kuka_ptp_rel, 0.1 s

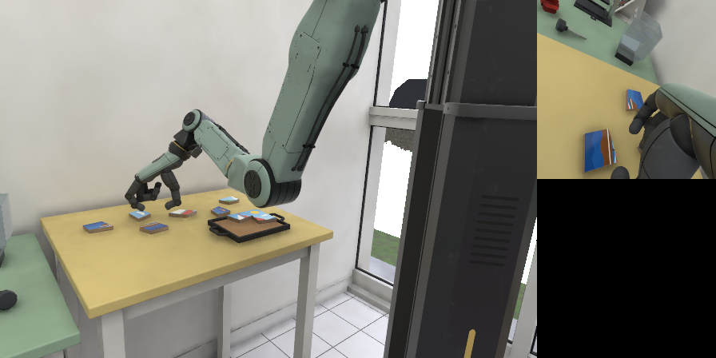R joints 43 19 92 33 -94 -59, 550 -272 810, -1 -1 -100, 91 40 -2, 32, tips 21 21 131, 21 91 133, 8 52 89, -13 48 79. Torso joints 616. Camera 94 597 1138, 16 -96 -24, -98 -17 4

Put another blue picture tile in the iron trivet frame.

PTP_REL {A1 -1.72, A2 2.77, A3 -4.92, A4 0.62, A5 -0.03, A6 -3.59}
GRIP(31.7)
